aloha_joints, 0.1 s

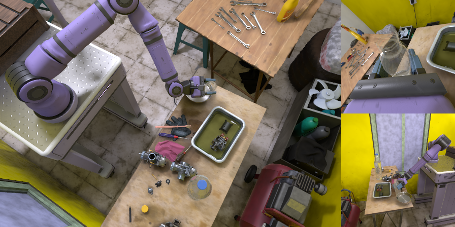R joints -71 71 -42 109 4 -64 -119, 800 382 156, 76 61 -24, 52 -78 -35, 48. Camera 939 -145 1099, -24 30 -92, 86 51 -5
[-1.244, 1.243, -0.725, 1.910, 0.070, -1.111, -2.078, 0.51]

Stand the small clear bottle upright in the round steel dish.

[-1.292, 1.255, -0.775, 1.942, 0.001, -1.142, -2.144, 0.48]
